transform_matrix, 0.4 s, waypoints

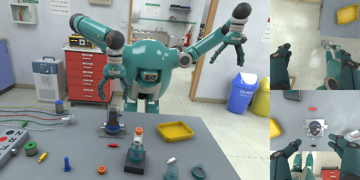R 544 -193 185, 0 1 -100, 3 -100 -1, 73, tips 0 -46 145, 12 44 147, -12 44 147. L 376 357 337, 0 0 -100, 0 -100 0, 126, tips 0 75 145, 12 -74 147, -12 -74 147. Base. Camera 1200 -143 500, -92 5 -39, 2 100 8
right matrix: 1.000 0.029 0.000 0.544 0.029 -1.000 0.009 -0.193 0.000 -0.009 -1.000 0.185; gripper: 0.073; thumb: 0.000 -0.046 0.145; index: 0.012 0.044 0.147; middle: -0.012 0.044 0.147
left matrix: 1.000 0.001 0.001 0.376 0.001 -1.000 -0.001 0.357 0.001 0.001 -1.000 0.337; gripper: 0.126; thumb: 0.000 0.075 0.145; index: 0.012 -0.074 0.147; middle: -0.012 -0.074 0.147
base: 0.000 0.000 0.000

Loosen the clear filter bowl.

right matrix: 0.977 -0.213 0.002 0.553 -0.213 -0.977 0.000 -0.207 0.002 -0.001 -1.000 0.177; thumb: 0.000 -0.045 0.145; index: 0.012 0.045 0.147; middle: -0.012 0.045 0.147
left matrix: 1.000 0.002 0.001 0.376 0.002 -1.000 -0.001 0.357 0.001 0.001 -1.000 0.337
